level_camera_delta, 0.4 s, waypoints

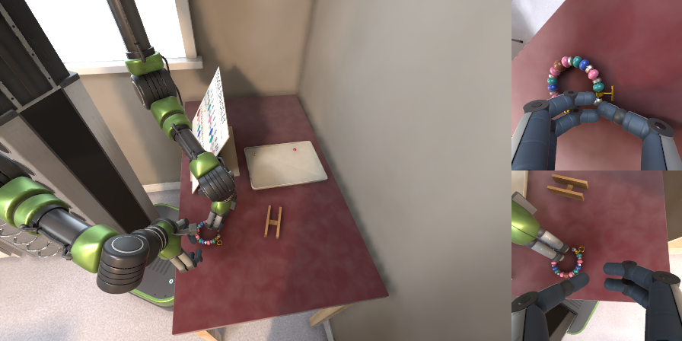R -143 620 244, 42 89 16, 25 6 -97, 18, tips 0 -18 129, 12 17 131, -12 16 131. L -108 729 363, -21 94 -28, 39 34 85, 0, tips 0 10 129, 12 -10 132, -12 -3 128. Base. Camera 732, 2 77 64, 100 -2 0

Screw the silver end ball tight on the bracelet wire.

R501500501499499499499t500501500i500499500m500500500 L500500500t500497499i500511492m500499500 B500500499
